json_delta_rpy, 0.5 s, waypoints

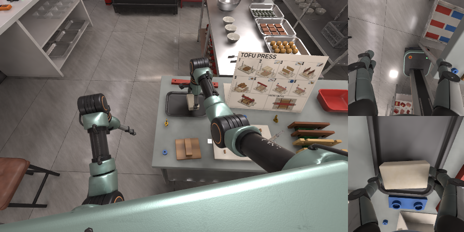R 616 -205 854, 0 0 -100, 100 -5 0, 91, tips 0 -56 146, 12 52 146, -12 52 146. L 448 195 895, 0 0 -100, 0 -100 0, 126, tips 0 75 145, 12 -74 147, -12 -74 147. Base. Camera 122 -12 1527, 52 -9 -85, -17 -99 0

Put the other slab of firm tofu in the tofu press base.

{"right": {"position": {"x": -6.2, "y": 13.8, "z": 0.3}, "rotation": {"roll": -0.1, "pitch": 0.2, "yaw": 2.8}, "grip": 0.59, "thumb": {"thumb_x": 0.0, "thumb_y": 6.5, "thumb_z": -0.1}, "index": {"index_x": 0.0, "index_y": -4.8, "index_z": 0.1}, "middle": {"middle_x": 0.0, "middle_y": -4.8, "middle_z": 0.1}}, "left": {"position": {"x": 0.1, "y": 0.2, "z": -0.1}, "rotation": {"roll": 0.0, "pitch": -0.1, "yaw": 0.0}}, "base": {"forward": -0.2, "left": 0.0, "turn_left": 0.0}}
